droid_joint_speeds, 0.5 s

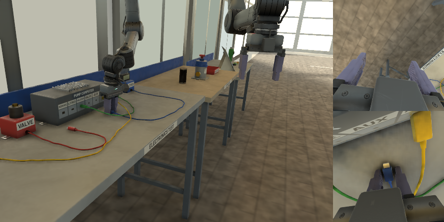R joints -15 -4 2 91 32 -75 87, 299 -288 14, -4 -7 -100, -86 51 0, 30. L joints 33 -2 4 70 -16 -104 14, 607 231 257, 0 0 -100, 0 -100 0, 94. Torso joints 685. Base. Camera 1411 -63 404, -95 2 -32, 0 100 5

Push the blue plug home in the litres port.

[0.00, 0.01, -0.01, 0.02, 0.01, -0.02, 0.00, 1.00, 0.00, 0.00, 0.00, 0.00, 0.00, 0.00, 0.00, 0.00, 0.000, 0.000, 0.000, 0.000]
